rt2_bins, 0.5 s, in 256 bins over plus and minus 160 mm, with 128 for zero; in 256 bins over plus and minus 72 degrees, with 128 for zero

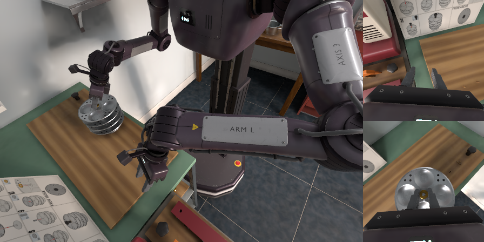R 445 -327 970, 43 -31 -85, -58 -82 0, 22. L 513 94 947, 48 -14 -86, -28 -96 0, 42. Base. Camera 537 346 1460, -41 -49 -77, -69 72 -9

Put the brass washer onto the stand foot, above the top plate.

0 128 128 123 128 128 128 169 128 128 128 128 128 128 157 128 128 128
